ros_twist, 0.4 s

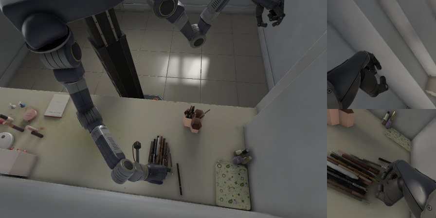R 510 -168 3, -10 10 -99, 70 71 0, 5, tips 17 32 107, 18 61 108, 7 43 74, -10 40 66, -21 39 60. L 407 505 368, 57 0 -82, -82 0 -57, 10, tips 17 -29 107, 18 -65 108, 7 -44 74, -10 -40 66, -22 -39 59. Camera 631 -180 841, -39 24 -89, 61 79 -5

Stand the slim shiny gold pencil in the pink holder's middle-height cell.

right_twist: {linear: {x: -0.013, y: 0.013, z: -0.017}, angular: {x: 0.00, y: 0.00, z: 0.00}}
right_gripper: {position: 0.005}
right_thumb: {thumb_x: 0.000, thumb_y: 0.000, thumb_z: 0.000}
right_index: {index_x: 0.000, index_y: 0.000, index_z: 0.000}
right_middle: {middle_x: 0.000, middle_y: 0.000, middle_z: 0.000}
right_ring: {ring_x: 0.000, ring_y: 0.000, ring_z: 0.000}
right_little: {little_x: 0.000, little_y: 0.000, little_z: 0.000}
left_twist: {linear: {x: 0.000, y: 0.000, z: 0.000}, angular: {x: 0.00, y: 0.00, z: 0.00}}
left_gripper: {position: 0.010}
left_thumb: {thumb_x: 0.000, thumb_y: 0.000, thumb_z: 0.000}
left_index: {index_x: 0.000, index_y: 0.000, index_z: 0.000}
left_middle: {middle_x: 0.000, middle_y: 0.000, middle_z: 0.000}
left_ring: {ring_x: 0.000, ring_y: 0.000, ring_z: 0.000}
left_little: {little_x: 0.000, little_y: 0.000, little_z: 0.000}
